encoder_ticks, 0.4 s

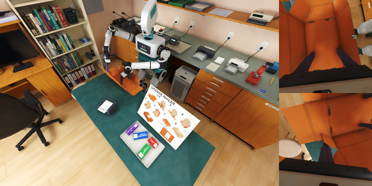R joints 120 28 -123 84 -68 57 -111, 600 -136 55, 32 17 -93, 33 91 27, 0. L joints 104 30 -104 84 -64 69 -43, 519 70 18, -1 -34 -94, -100 2 0, 96. Torso joints 259. Base. Camera 1070 856 920, -45 -46 -77, -70 72 -2
3416,2370,647,3006,1270,2696,788,0,3229,2394,865,3003,1322,2837,1561,96,259,0,0,2048

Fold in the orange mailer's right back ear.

3438,2272,632,3033,1204,2678,924,0,3223,2391,862,3002,1318,2832,1557,96,258,0,0,2048
